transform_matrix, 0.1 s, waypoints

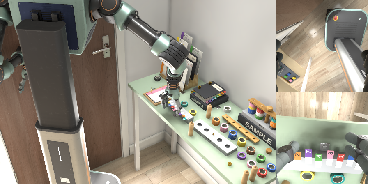R 191 -498 62, 0 0 -100, 66 75 0, 75, tips 0 -46 146, 12 45 146, -12 46 147. L 139 242 139, -1 1 -100, -2 -100 -1, 126, tips 0 75 145, 12 -74 147, -12 -74 147. Base. Camera -1242 -590 1206, 80 15 -58, 17 -98 -2
right matrix: -0.751 0.661 0.001 0.191 0.661 0.751 0.005 -0.498 0.003 0.004 -1.000 0.062; gripper: 0.075; thumb: 0.000 -0.046 0.146; index: 0.012 0.045 0.146; middle: -0.012 0.046 0.147
left matrix: 1.000 -0.021 -0.006 0.139 -0.021 -1.000 0.010 0.242 -0.006 -0.010 -1.000 0.139; gripper: 0.126; thumb: 0.000 0.075 0.145; index: 0.012 -0.074 0.147; middle: -0.012 -0.074 0.147
base: 0.000 0.000 0.000

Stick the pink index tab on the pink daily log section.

right matrix: -0.743 0.669 0.000 0.192 0.669 0.743 -0.002 -0.500 -0.001 -0.002 -1.000 0.062; gripper: 0.053; thumb: 0.000 -0.034 0.132; index: 0.012 0.032 0.130; middle: -0.012 0.034 0.134
left matrix: 1.000 -0.021 -0.006 0.140 -0.021 -1.000 0.010 0.242 -0.007 -0.010 -1.000 0.139
